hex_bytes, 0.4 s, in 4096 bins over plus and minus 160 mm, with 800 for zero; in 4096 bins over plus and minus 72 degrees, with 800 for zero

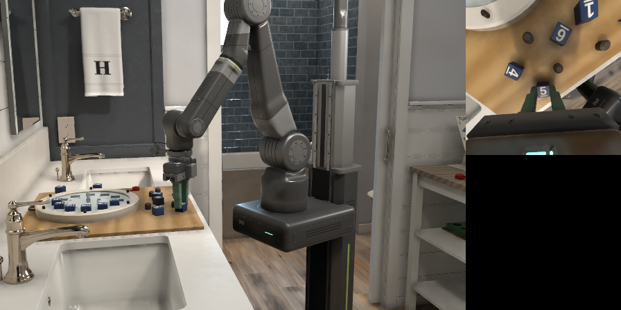R -147 376 1350, 0 100 0, 40 -1 92, 25. Base. Camera 1315, 0 17 98, 100 0 0

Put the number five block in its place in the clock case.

9B08026288037FD765FE2800800800
